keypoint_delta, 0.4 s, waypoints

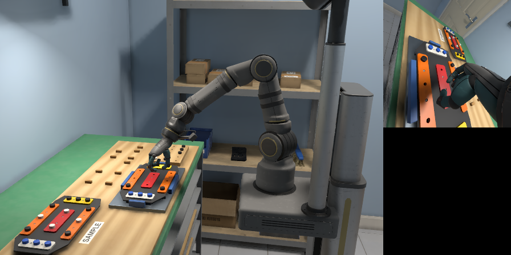R -106 540 1234, 0 100 0, -82 0 -57, 11, tips 14 23 91, 14 56 91, 5 37 62. Base. Camera 608, 0 30 96, 100 -1 0

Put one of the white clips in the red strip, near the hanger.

R472507668497501497504501502t500500500i500500500m500500500 B500500500
